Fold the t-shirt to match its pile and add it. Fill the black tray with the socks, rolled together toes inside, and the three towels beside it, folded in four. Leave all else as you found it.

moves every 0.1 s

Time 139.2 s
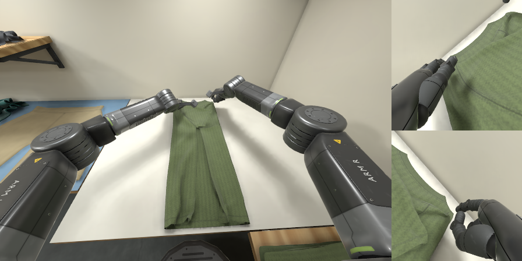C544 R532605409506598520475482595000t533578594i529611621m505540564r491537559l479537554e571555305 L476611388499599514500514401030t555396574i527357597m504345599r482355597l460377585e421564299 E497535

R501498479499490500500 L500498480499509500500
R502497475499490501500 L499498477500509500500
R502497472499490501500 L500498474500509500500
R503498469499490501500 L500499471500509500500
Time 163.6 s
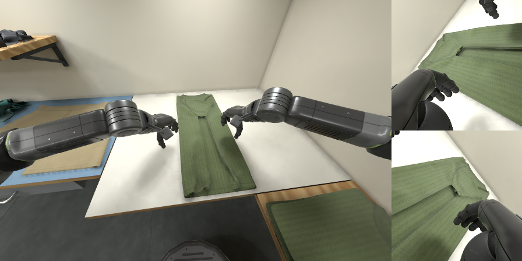C544 R536594346502600510452492587064t515509624i521585626m504590626r488590622l472594607e615550280 L474595335504599510456511411066t515492624i521412625m504410626r488411621l473405607e387558281 E497535

R510498482497485500500t500512500i500489500m500488500r500488500l500486502 L508496481497511502500t500487500i500511500m500512500r500512500l500508502
R510498482497485500500t500503500i500495500m500488500r500488500l500486501 L508497481497511502500t500496500i500512500m500512500r500511500l500510501
R509499482497486500500t500502500i500494500m500493500r500494500l500489500 L508498481498510501500t500498500i500505500m500507500r500505500l500512500
R508499481497486500500t500502500m500494500r500495500l500496500 L508498481498510501500t500498500i500505500m500506500r500505500l500511500
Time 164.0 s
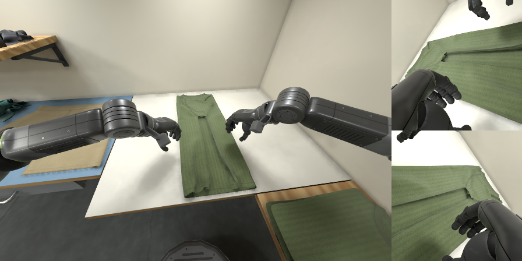C544 R540594339501600506435496576042t515518625i521575626m504576626r488576622l472578609e620551273 L477594327503600506443506418042t515482625i521425626m504424626r488425621l473418609e387557281 E497535

R507499481497485500500r500497500l500497500 L508498481497510501500l500504500
R506498481497485500500i500498500 L508498482497511502500t500501500i500501500m500501500l500503500
R506498482497486500500t501508499i500495499m500496499 L508499482497511502500t500495499i500504499m500503499e502495502
R505499482497486500500t500501500i500500499m500499500 L508499482498511501500t500499500i500501500m500501500e503495502
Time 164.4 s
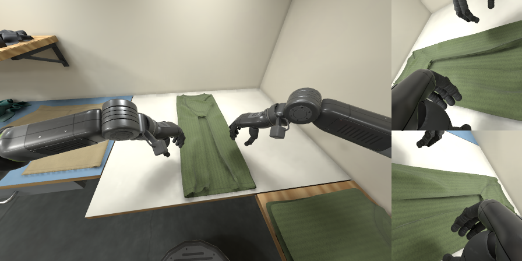C544 R542594332500600503423498564036t515521624i521572626m504573626r488574622l472575609e624551269 L480594321501600502433502426039t515481625i521427626m504427626r488427621l473424609e387556281 E497535

R504499481498485500500i500501500 L508499482498511501500t500495499i500503499m500502499
R503500480499485500500 L508500481499512500500t500501500i500499500m500499500
R502500480500486500500t500498500 L508500482500512500500
R502501480499486500500e504500493 L508501482500512500500
